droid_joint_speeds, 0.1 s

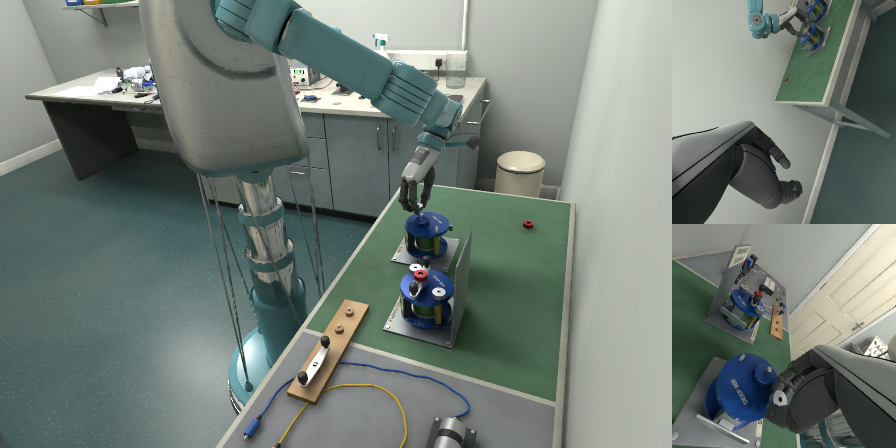R joints 57 35 -89 78 81 -102 -155, 337 -277 110, -2 -2 -100, -93 -36 3, 16, tips 15 28 124, 23 58 125, 6 59 125. L joints 44 67 -64 104 73 -35 -39, 459 297 210, 31 14 -94, -42 91 0, 11, tips 16 -28 124, 16 -65 125, 6 -43 74. Torso joints 492. Base. Camera -105 -1093 656, 24 81 -53, 94 -33 -9

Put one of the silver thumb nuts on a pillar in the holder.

[-0.02, -0.02, -0.01, -0.06, -0.02, 0.02, -0.03, 0.99, 0.000, 0.000, 0.000, 0.000, 0.000, 0.000, 0.000, 0.000, 0.000, 0.00, 0.00, 0.00, 0.00, 0.00, 0.00, 0.00, 0.89, 0.000, 0.000, 0.000, 0.000, 0.000, 0.000, 0.000, 0.000, 0.000, 0.000, 0.000, 0.000, 0.00]
